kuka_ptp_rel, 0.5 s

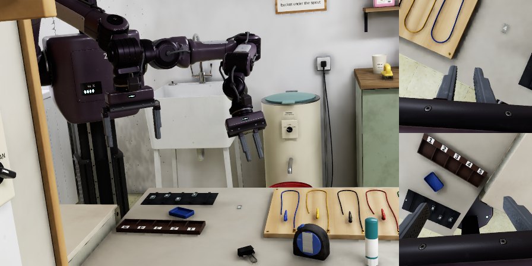R joints 142 -7 -146 85 -28 56 -172, 531 -6 234, 0 0 -100, 0 -100 0, 110. L joints 6 88 -11 126 -62 -21 104, 459 353 104, 48 0 -87, -24 -96 -13, 24. Torso joints 767. Camera 1780 -294 542, -91 34 -24, 36 93 -8

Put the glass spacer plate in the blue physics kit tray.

R: PTP_REL {A1 -0.01, A2 -0.02, A3 -0.12, A4 -0.24, A5 0.00, A6 0.25, A7 -0.11}
L: PTP_REL {A1 22.87, A2 -19.88, A3 -16.99, A4 -11.36, A5 -16.93, A6 -8.07, A7 -5.22}
SET_torso({t1 -1.4})
